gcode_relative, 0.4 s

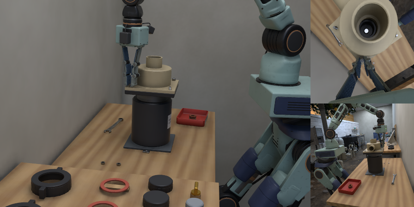R 537 -2 248, 0 0 -100, -84 54 0, 12. Camera 507 1360 571, -4 -96 -28, -100 3 4

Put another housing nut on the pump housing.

G91 G1 X-0.4 Y-0.2 Z0.9 A0.1 B0.0 C-17.5 S27.3
